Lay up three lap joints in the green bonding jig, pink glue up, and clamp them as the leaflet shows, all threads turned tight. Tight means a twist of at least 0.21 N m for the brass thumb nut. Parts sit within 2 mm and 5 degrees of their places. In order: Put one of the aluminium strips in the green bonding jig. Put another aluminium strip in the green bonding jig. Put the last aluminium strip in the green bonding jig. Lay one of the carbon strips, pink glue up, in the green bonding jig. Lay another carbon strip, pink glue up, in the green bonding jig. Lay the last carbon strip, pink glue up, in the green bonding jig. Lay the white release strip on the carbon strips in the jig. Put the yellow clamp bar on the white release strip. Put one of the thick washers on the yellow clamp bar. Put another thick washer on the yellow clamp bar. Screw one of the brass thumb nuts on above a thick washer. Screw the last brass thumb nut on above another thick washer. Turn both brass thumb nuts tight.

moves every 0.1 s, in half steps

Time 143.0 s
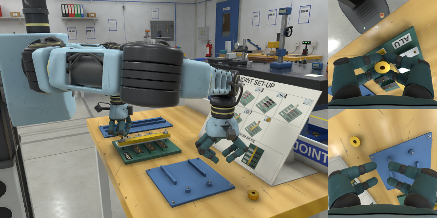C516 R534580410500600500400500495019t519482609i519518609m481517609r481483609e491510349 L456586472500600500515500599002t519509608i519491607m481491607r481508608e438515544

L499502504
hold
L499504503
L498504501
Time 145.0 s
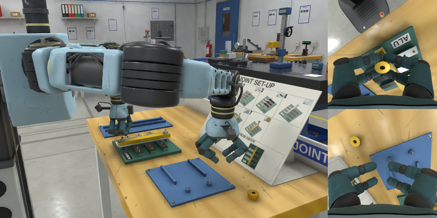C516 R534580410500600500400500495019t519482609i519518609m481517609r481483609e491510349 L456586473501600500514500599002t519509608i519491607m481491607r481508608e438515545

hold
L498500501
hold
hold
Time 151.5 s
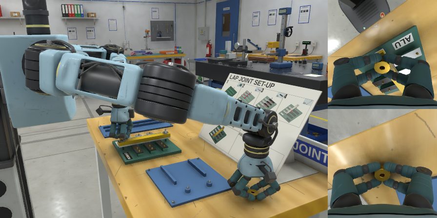C516 R554603400500600500400500490005t519489608i519510608m481509608r481490608e496519358 L456589472499600500514500599001t519509608i519491607m481491607r481508608e438517545

R498484501
R498464501500498500500
R495432504500496500500
R491404511498492501500
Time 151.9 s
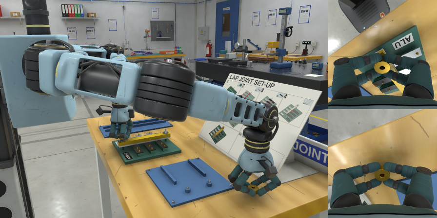C516 R554597400500600500401500489005t519489608i519510608m481509608r481490608e495518356 L456589472499600500514500599001t519509608i519491607m481491607r481508608e438517545

R474396538500482500500i500497498m500498498r500502498
R453408570500470500500t500502499m500497498r500503498e505466503
R433440601500460500500t500502498i500496497r500504497e511476522
R422470619498454501500e521486540
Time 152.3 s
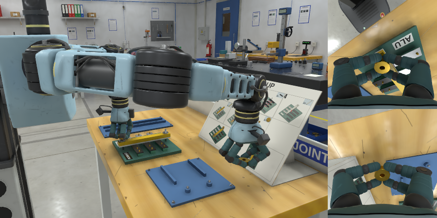C516 R548582410501600500403501474004t519489608i519510607m481509607r481491607e495512355 L456589472499600500514500599001t519509608i519491607m481491607r481508608e438517545

R416492625498450501500m500497498e525496553
R415498628501446502500r500503498e526498563
R413500628501444502500
R413498628501442502500
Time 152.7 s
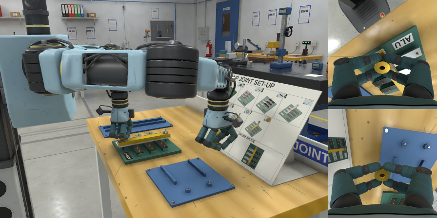C516 R533581432500600499417500445004t519490607i519509607m481508607r481491607e500511365 L456589472499600500514500599001t519509608i519491607m481491607r481508608e438517545

R413500628501442502500
R413498628503442501500e520502596
R413500628503444501500e513504607
R415498628502444499500e506502611
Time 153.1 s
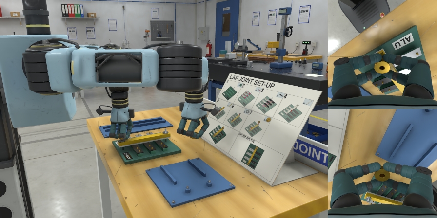C516 R519581455500600499441499419004t519490607i519509607m481508607r481491607e504512382 L456589472499600500514500599001t519509608i519491607m481491607r481508608e438517545

R415500628500448500500e498506618
R416498625502450499500e489506617
R417498621503456501500e481506617
R424500612503464501500
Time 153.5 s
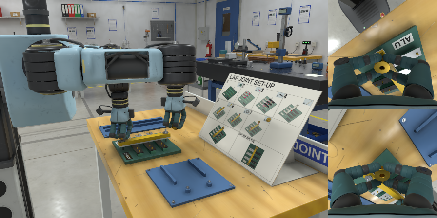C516 R506581475500600499466499406004t519490607i519509607m481508607r481491607e502512403 L456589472499600500514500599001t519509608i519491607m481491607r481508608e438517545

R443510583502474499500
R463520554502484499500
R483522524
R492516509
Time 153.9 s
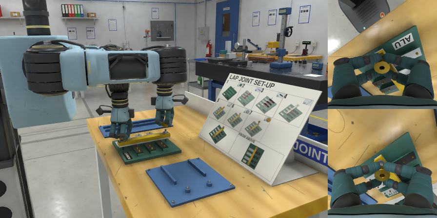C516 R497583489500600499481499402004t519490607i519509607m481508607r481491607e499515415 L456589472499600500514500599001t519509607i519491607m481491607r481508607e438517545

R498510501
hold
R500502500
R498500501
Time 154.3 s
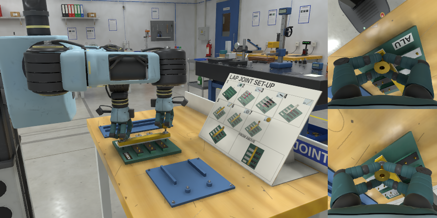C516 R496585490500600500481500402004t519490607i519509607m481508607r481491607e498516415 L456589472499600500514500599001t519509607i519491607m481491607r481508607e438517545

hold
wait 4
R499500496
hold
hold
